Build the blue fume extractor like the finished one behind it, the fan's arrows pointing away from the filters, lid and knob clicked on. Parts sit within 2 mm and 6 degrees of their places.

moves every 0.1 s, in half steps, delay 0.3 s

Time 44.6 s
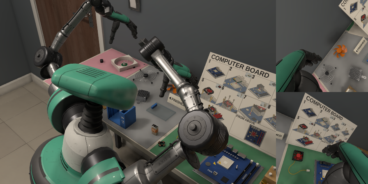C535 R531654470500600500591500542096t515488623i521606624m504606625r487607622l472604602e536623380 L481645558499600500409499459096t515512623i521394624m504394625r487393622l472396602e400654533

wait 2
Li501500500r500511501l500502501
Li502500500m501500500r500542494l502524507
Li502500500m502500500r502563467l506554496
Lr503549448l507560468
Lr502522458l505537455
Ll501510466
Ll500500486
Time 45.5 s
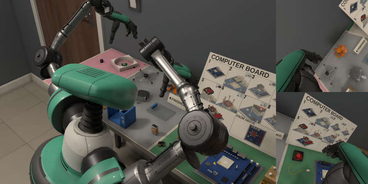C535 R531654470500600500591500542096t515488623i521606624m504606625r487607622l472604602e536623380 L481645558499600500409499459096t515512623i523395624m505394625r488439612l474425609e400654533

Li500502501r500499495l500499494
R510500491 L493508506503494503500t500499500i500504501m500501500
R527500477 L486524517504486507500t500489503i500508502m500506501r500500496l501500497
R550500458 L475544528508476514500t500498501i501501500m500503500r500500499l500500499
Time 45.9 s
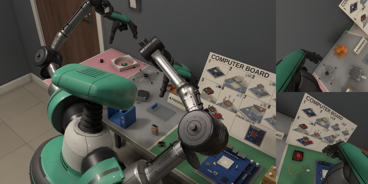C535 R531654470500600500591500542096t515488623i521606624m504606625r487607622l472604602e536623380 L481645558499600500409499459096t515512623i523394624m506394625r490461571l478462563e400654533

R568500442 L466562539514466519500t500499501m500502500
R585498429 L458574548518458524500
R595498419 L452582554518452526500i500499500
R592500422 L451588559519450528500l501500500
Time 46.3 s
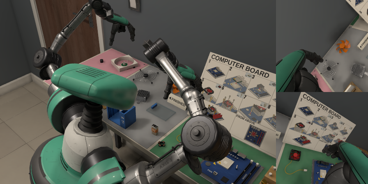C535 R536654466500600500591500542096t515488623i521606624m504606625r487607622l472604602e538625374 L479650562494600502413496451092t515506625i523400626m506398626r490460566l479461559e399656533

R582502432e505528432 L449590561519450530500
R564500447498500501500 L452592562519450530500
R547498461 L450590563521450527500
R527498477 L451592565521450527500
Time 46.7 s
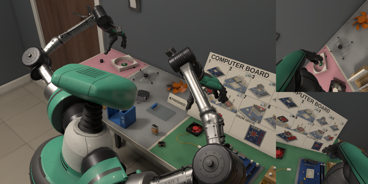C535 R554654450500600501591500542096t515488623i521606624m504606625r487607622l472604602e542632358 L469666573475596510434491425096t515509624i524397625m506398626r490460566l478461559e391651526

R512500490 L451594565521450529500
L458598556518456526500t500501500
L469600543514468519500
L480588525508480512500
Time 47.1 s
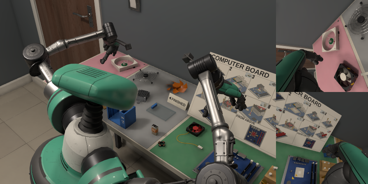C535 R564654441500600500591500542096t515488623i521606624m504606625r487607622l472604602e542636350 L458685586453588510466493406095t515508624i524398625m506398626r490460566l479461559e393647526

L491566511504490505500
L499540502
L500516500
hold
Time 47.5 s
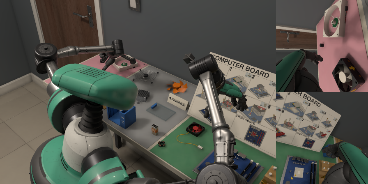C535 R565654441500600500591500542096t515488623i521606624m504606625r487607622l472604602e542636350 L450704595439579505491499400096t515509624i524398625m506398626r490460566l479461559e400651532

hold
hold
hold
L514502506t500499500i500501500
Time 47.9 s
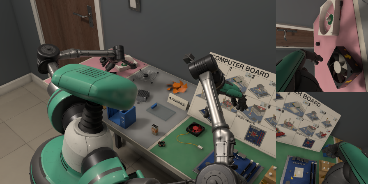C535 R565654441500600500591500542096t515488623i521606624m504606625r487607622l472604602e542636350 L450709595439579505492500400096t515509624i524398625m506398626r490460566l479461559e401652533

L529504512500502500500t500493502i500503501m500503500r500500499l500500499
L541508517501504502500t500499500i500501500m500502500r500499500l500500501
L543508518
L538508516500504500500l500500501
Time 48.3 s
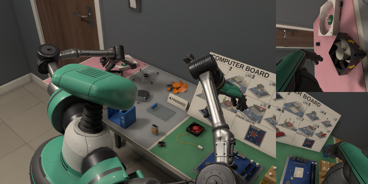C535 R565654441500600500591500542096t515488623i521606624m504606625r487607622l472604602e542636350 L451709596439579505492500400095t515508624i524398625m506398626r490460566l479461559e402653534

L527506513
L514500506
Lr500501500
hold
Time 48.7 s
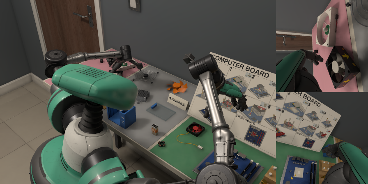C535 R565654441500600500591500542096t515488623i521606624m504606625r487607622l472604602e542636350 L459711599439579506490500401092t515507624i524399626m506400626r490459566l479461560e408663538

L500500500
hold
hold
hold
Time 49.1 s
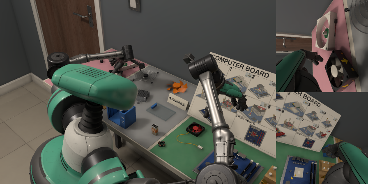C535 R565654441500600500591500542096t515488623i521606624m504606625r487607622l472604602e542636350 L461711600439579506489500401093t515507624i524399625m506400626r490460566l478461560e409665539

L512514505500502500500
L524530510500504500500
L522540510
L508538506t500497500i500503500m500502500
L500526500t500494500i500505500m500504500
R498498499 L498510499m500504500
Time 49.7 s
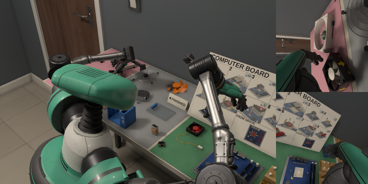C535 R565654441500600500591500542096t515488623i521606624m504606625r487607622l472604602e542636350 L463714601439579507488500401093t515507624i524399625m506400626r490460566l478461560e411669540

Lt500495500i500504500m500504500
L500500500t500495500i500504500m500505500
Lt500495500i500504500m500505500
Lt500499500i500499500m501505500
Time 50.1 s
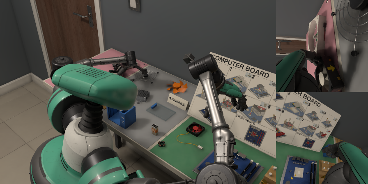C535 R565654441500600500591500542096t515488623i521606624m504606625r487607622l472604602e542636350 L464720602439579507488500401083t515502624i524404626m506403626r490460566l478461560e412671541

Lt500493501i500502501m500502500l500500499
Lt501481501i499508501m500507500r500500497l501500498
Lt501470499i499514501m500513499l501500497
Lt502469497i499515500m500515498r500500497
Lr500500497l501500497
Lr500500497
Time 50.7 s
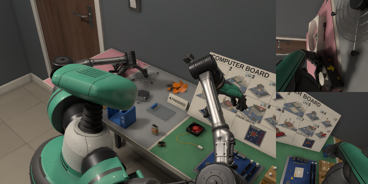C535 R565654441500600500591500542096t515488623i521606624m504606625r487607622l472604602e542636350 L464720602439579508488500401075t515497625i524407626m506407626r490460565l479461559e412671541

L500496500501500498500r500500497l501499498
L498488501499500490500r500500497l500500498
L496476499498500480500
L493472498497498468500r500499497l500500498
L491474498496498457500
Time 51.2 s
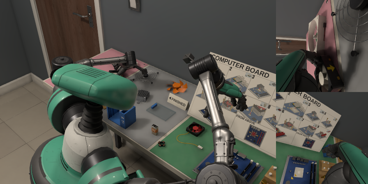C535 R565654441500600500591500542096t515488623i521606624m504606625r487607622l472604602e542636350 L464720602439579508488500401074t515496625i524407626m506407625r490460561l479461555e412671541

L490478501495498449500
L488478502496498445500r500499499l500499499
L488480502495498443500
L488482502495498441500
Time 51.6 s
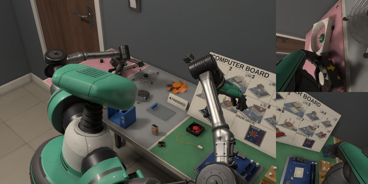C535 R565654441500600500591500542096t515488623i521606624m504606625r487607622l472604602e542636350 L464716602457590505488500401074t516496625i524407626m506407625r490460558l479461553e405659537

L487486500495500441500t500471498r499498499l500499499
L487490500495500441500
L490496501495500443500
L492502500495498443500
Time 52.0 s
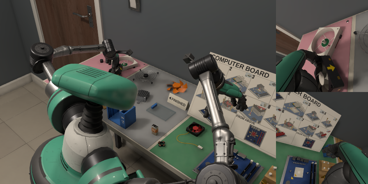C535 R565654441500600500591500542096t515488623i521606624m504606625r487607622l472604602e542636350 L463713602495600501490500401074t516496625i524407626m506407625r491459557l478460552e394648527

L490504501495498443500
L490506501495498443500
L490506501496498445500t502470497l500499500
L492506500498498451500
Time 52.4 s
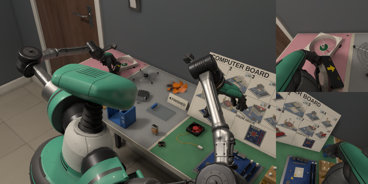C535 R565654441500600500591500542096t515488623i521606624m504606625r487607622l472604602e542636350 L463712602535593497491500400074t515497625i524408626m506407625r490457556l478459551e385648519

L494506500499500461500
L496506499498500471500
L498508499499500482500
L499510498499500490500t502478499i500511500m499511499
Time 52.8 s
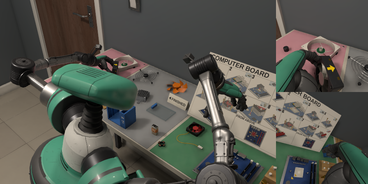C535 R565654441500600500591500542096t515488623i521606624m504606625r487607622l472604602e542636350 L462712602568573495492500400074t515497625i524408626m506407625r490457556l478458551e377659514

L502508499t501492500i500504500m500504500
L500504500t500501500i500499500m500499500
Lt499501500i500499500
Lt499501500i500498500m500498500
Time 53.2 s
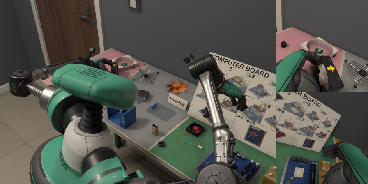C535 R565654441500600500591500542096t515488623i521606624m504606625r487607622l472604602e542636350 L462714602578562494492500400074t515497624i524408626m506407625r490457556l478458551e375669512

Lt499501500i500498500m500498500
Lt500506500i500495500m500495500r500501501l500501501
L500500500t500507500i500495500m500494500r500501502l501502504
Lm500496500r500502506
L498498501r500501504l501502505
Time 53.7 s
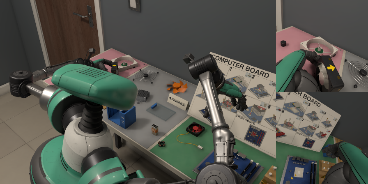C535 R565654441500600500591500542096t515488623i521606624m504606625r487607622l472604602e542636350 L462714602579562494492500400080t515500624i524405625m506405625r490457556l478458551e375670512

L481484499r500502504l500500503
L463468501t500497500i500503500m500503500r500501505l501501504
L447452505503508503500t500491500i500509500m500509500
L448442507509518508500t500488500i500512500m500512500
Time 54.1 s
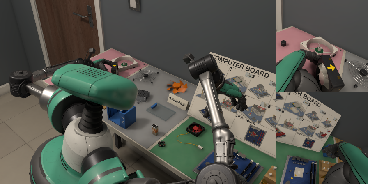C535 R565654441500600500591500542096t515488623i521606624m504606625r487607622l472604602e542636350 L462714602578562494492500400092t515507624i524400625m506400625r490459561l478460555e375670512

L471448509517532514500t500488500i500512500m500512500r500499501l500500501
L500460508522542518500t500488500i500512500m500512500
L519468507525548522500t500488500i500512500m500512500
L521470506525548522500t500489500i500511500m500512500
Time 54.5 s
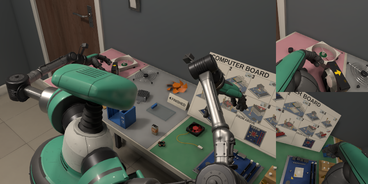C535 R564654441500600500591500542096t515488623i521606624m504606625r487607622l472604602e542636350 L453706603576564491487502401075t515498624i524409625m506408625r490460565l479461559e372673508

L521472506525548522500t500492500i500505500m500505500
L519476507525548522500t500498500i500503500m500504500
L521484506526548524500t500502500m500501500
L521492506526546524500t501494499i500505499m500505499r500500499l500500499
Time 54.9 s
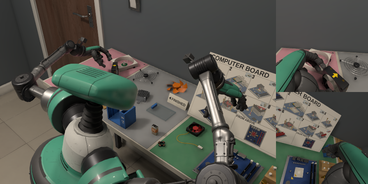C535 R565654441500600500591500542096t515488623i521606624m504606625r487607622l472604602e542636350 L454699604562576481455514412045t515484624i524424625m506423625r490460566l479461560e378676516

L520498504525546522500t500498500i500501500m500501500r500500501l501500500
L520502504523548522500t500494499i500503499m500503499r500500499l500500499
L522504504523548522500t500501500i500498500m500498500r500500501l501500500
L522504504525548522500
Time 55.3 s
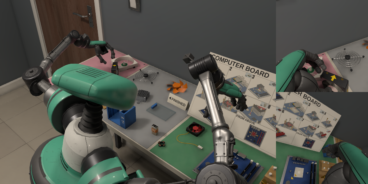C535 R565654441500600500591500542096t515488623i521606624m504606625r487607622l472604602e542636350 L457696605542588478426519436038t515481624i524428625m506427625r490460566l478461560e387674526

L520504502525546522500i500498501m500498501
L520502502525546522500
L517502501523542520500
L515504502520536517500
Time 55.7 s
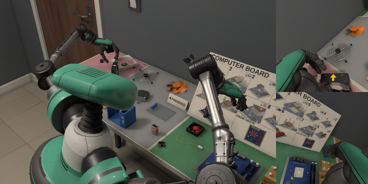C535 R565654441500600500591500542096t515488623i521606624m504606625r487607622l472604602e542636350 L461697606521596483406515468035t515478624i524428625m506428625r490460566l479461559e397672534

L511502501514526512500
L506502500509518510500
L502500499504510505500
hold
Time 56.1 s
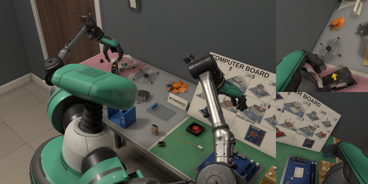C535 R565654441500600500591500542096t515488623i521606624m504606625r487607622l472604602e542636350 L464698607504600496400504499037t515479624i524427626m506427625r490460566l479461559e405670538

hold
hold
hold
L500514500
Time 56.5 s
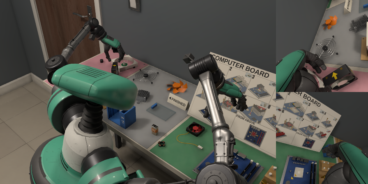C535 R565654441500600500591500542096t515488623i521606624m504606625r487607622l472604602e542636350 L464698607500600499400500508037t515479624i524427626m506427625r490460566l479461559e408669539

L500526500
L499530502
L499522502502500499500t500498500i500504500m500503500
L498514501t500495500i500506500m500505500
L499506498i500506500m500505500
L500502500t500496500i500506500m500505500
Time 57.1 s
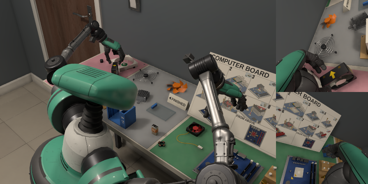C535 R565654441500600500591500542096t515488623i521606624m504606625r487607622l472604602e542636350 L465702607500600499400500508037t515479624i524427626m506427625r490460566l479461559e407670539

Lt500497501i500506500m500505500
Lt500497501i500506500m500505500
Lt500501500i500501500m500505500
Lt500497499i500503499m500501499
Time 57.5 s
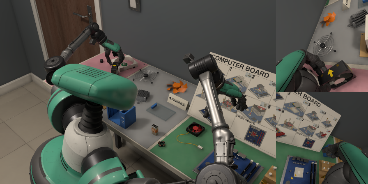C535 R565654441500600500591500542096t515488623i521606624m504606625r487607622l472604602e542636350 L464704607500600500400500508025t515474624i524434626m506433625r490460566l479461559e406670538

Lt501486497i499507498m500504498r500500498l500500499
Lt502475492i498512496m500509496r500500497l500500498
Lt503469488i497516494m500513494r500500497l500500497
L499494498t503471489r500500497
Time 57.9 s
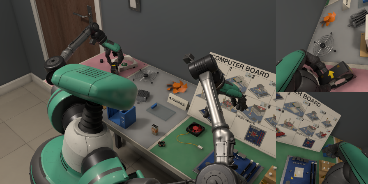C535 R565654441500600500591500542096t515488623i521606624m504606625r487607622l472604602e542636350 L464704607500600500400500508023t515475625i524437626m506437626r490460566l479461559e406670539

L499476498m499514494r500500497l501499497
L500454500r500500497
L500426500r500500497l501499498
L499408498r500500497l500500498
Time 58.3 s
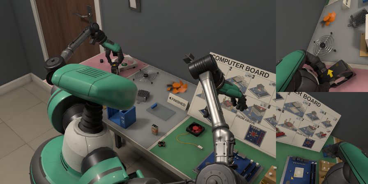C535 R565654441500600500591500542096t515488623i521606624m504606625r487607622l472604602e542636350 L464704607500600500400500508018t515471624i524438625m507437625r490460563l479461557e406670538

L499402498
L499410498r500499498l500500498
L500428500
L502450499
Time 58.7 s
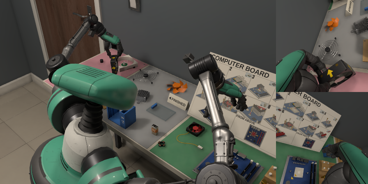C535 R565654441500600500591500542096t515488623i521606624m504606625r487607622l472604602e542636350 L464691608501600500400501508018t515471624i524438625m506437625r490460559l479460554e410668540

L500474500r499499499l500499499
L499490498
hold
Lr500499499l500499499
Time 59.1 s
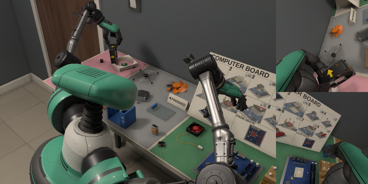C535 R565654441500600500591500542096t515488623i521606624m504606625r487607622l472604602e542636350 L464676608501600500400501508018t515471624i524439625m506437625r490459558l479460552e418664542

B500499501
B496495508
B490486521
B482475536
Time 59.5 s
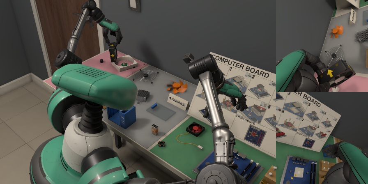C535 R565654441500600500591500542096t515488623i521606624m504606625r487607622l472604602e542636350 L464675607500600500400500508018t515471624i524439625m506437625r490458556l478458551e419664542

L494492491500500500500 B477465549
B472458559
L501494494 B471455564
B470454565
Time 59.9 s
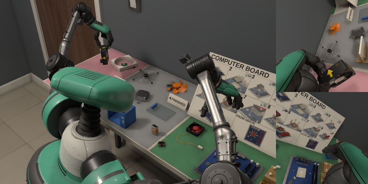C535 R561655443500600499588501548096t515488623i521606624m504606625r487607622l472604602e544636349 L449676601500600500400500501018t515471624i524439625m506437625r490458556l478458550e411664535

B473457561
B475462554
B481471543
B486481529
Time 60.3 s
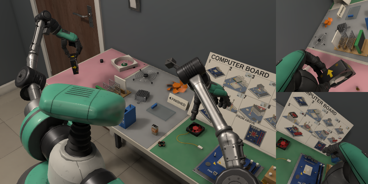C535 R551654441500600500578500563096t515488623i521606624m504606625r487607622l472604602e551636347 L412675577500600500402500483018t515471624i524439625m506437625r490458556l478458550e388663507

B494491514
hold
hold
hold
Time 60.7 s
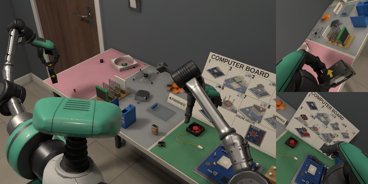C535 R545654439500600500570500571096t515488623i521606624m504606625r487607622l472604602e556636347 L392674559500600500404500472018t515471624i524439625m506437625r490458556l478458550e374663484

hold
hold
hold
hold
